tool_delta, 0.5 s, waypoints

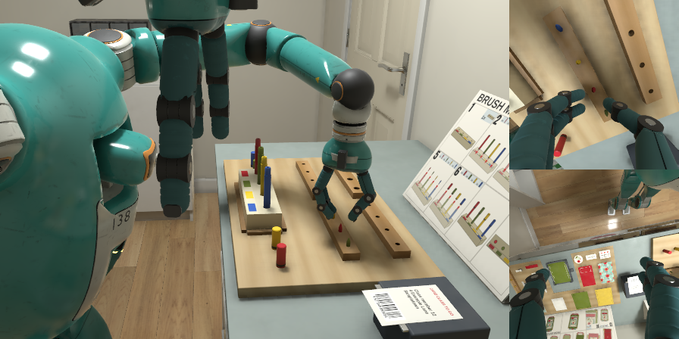R -44 120 336, 0 100 0, 4 0 100, 126, tips 0 -75 146, 12 74 147, -12 74 147. L 172 409 809, 0 100 0, 91 0 -42, 25, tips 0 22 146, 12 -21 147, -12 -20 147. Base. Camera 493, 1 37 93, 100 -1 0

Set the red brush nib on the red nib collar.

R500500500 L500500522500500500489t500495500i500506500m500505500 B500500500
